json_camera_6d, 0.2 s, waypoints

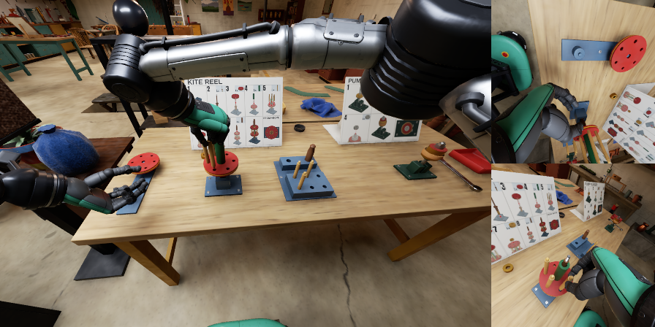R -90 -57 419, -14 56 82, 89 -30 36, 1, tips 15 34 124, 17 56 126, 7 45 63, -10 43 56, -22 42 51. L -277 35 422, 66 -39 64, 11 -79 -60, 32, tips 15 -24 124, 24 -70 126, 6 -71 125, -10 -40 66, -22 -39 59. Base. Head -5 32. Camera 1248, 2 -74 -68
{"right": {"position": [-0.090, -0.057, 0.419], "rotation": [-0.443, -0.776, 0.450, 0.885, -0.299, 0.357], "gripper": 0.001, "thumb": [0.015, 0.034, 0.124], "index": [0.017, 0.056, 0.126], "middle": [0.007, 0.045, 0.063], "ring": [-0.010, 0.043, 0.056], "little": [-0.022, 0.042, 0.051]}, "left": {"position": [-0.277, 0.035, 0.422], "rotation": [-0.740, -0.466, 0.485, 0.108, -0.794, -0.598], "gripper": 0.032, "thumb": [0.015, -0.024, 0.124], "index": [0.024, -0.070, 0.126], "middle": [0.006, -0.071, 0.125], "ring": [-0.010, -0.040, 0.066], "little": [-0.022, -0.039, 0.059]}, "base": [0.000, 0.000, 0.000], "head": [-0.087, 0.560]}

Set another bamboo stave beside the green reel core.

{"right": {"position": [-0.089, -0.054, 0.422], "rotation": [-0.441, -0.777, 0.448, 0.885, -0.295, 0.359], "gripper": 0.000, "thumb": [0.016, 0.045, 0.121], "index": [0.018, 0.045, 0.122], "middle": [0.007, 0.045, 0.063], "ring": [-0.011, 0.043, 0.056], "little": [-0.022, 0.042, 0.051]}, "left": {"position": [-0.276, 0.035, 0.422], "rotation": [-0.740, -0.466, 0.484, 0.109, -0.794, -0.598], "gripper": 0.032, "thumb": [0.016, -0.024, 0.124], "index": [0.024, -0.070, 0.126], "middle": [0.006, -0.070, 0.125], "ring": [-0.010, -0.040, 0.065], "little": [-0.022, -0.039, 0.059]}, "base": [0.000, 0.000, 0.000], "head": [-0.084, 0.558]}
